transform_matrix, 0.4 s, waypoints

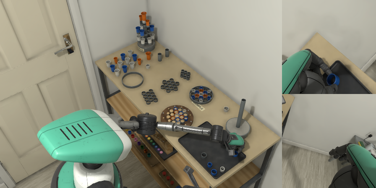R 455 -229 262, 0 0 -100, 100 0 0, 96, tips 15 -12 123, 21 106 124, 4 106 125, -13 107 122, -28 104 102. L 712 109 30, 4 0 -100, -99 -10 -4, 11, tips 15 -28 124, 15 -65 126, 6 -44 71, -10 -40 63, -21 -39 57. Base. Camera 154 -680 1395, 11 69 -71, 97 -23 -8
right matrix: 0.001 1.000 -0.001 0.455 1.000 -0.001 0.000 -0.229 0.000 -0.001 -1.000 0.262; gripper: 0.096; thumb: 0.015 -0.012 0.123; index: 0.021 0.106 0.124; middle: 0.004 0.106 0.125; ring: -0.013 0.107 0.122; little: -0.028 0.104 0.102
left matrix: 0.096 -0.995 0.041 0.712 -0.995 -0.096 -0.002 0.109 0.006 -0.041 -0.999 0.030; gripper: 0.011; thumb: 0.015 -0.028 0.124; index: 0.015 -0.065 0.126; middle: 0.006 -0.044 0.071; ring: -0.010 -0.040 0.063; little: -0.021 -0.039 0.057
base: 0.000 0.000 0.000

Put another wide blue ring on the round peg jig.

right matrix: 0.000 1.000 0.000 0.454 1.000 0.000 0.000 -0.229 0.000 0.000 -1.000 0.262
left matrix: 0.096 -0.995 0.041 0.696 -0.995 -0.096 -0.002 0.134 0.006 -0.041 -0.999 0.069; gripper: 0.000; thumb: 0.015 -0.036 0.123; index: 0.016 -0.056 0.124; middle: 0.007 -0.044 0.067; ring: -0.010 -0.040 0.058; little: -0.021 -0.040 0.054
